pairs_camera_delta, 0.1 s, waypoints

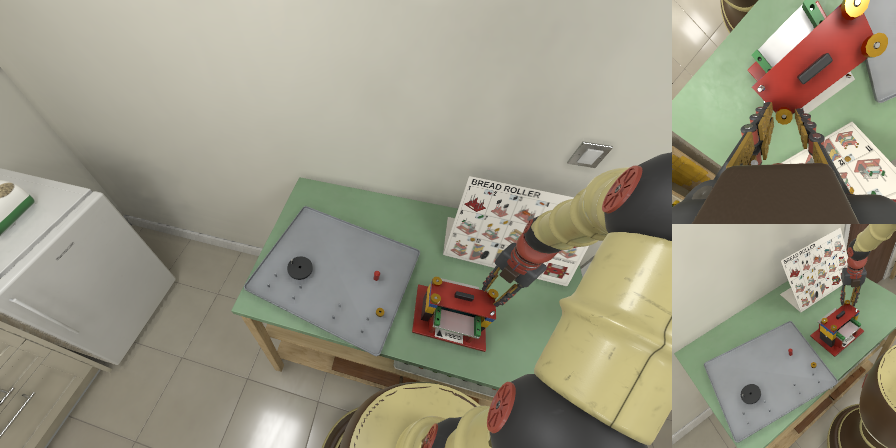R 448 191 869, 1 61 79, -60 -63 49, 36. Base. Camera 975, 0 -62 -79

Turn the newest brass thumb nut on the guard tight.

position x=+0 y=+0 z=+0 rotation rx=+0.1 ry=+0.1 rz=+0.0 grip=-36 | base forward=+0 left=+0 turn_left=+0.0
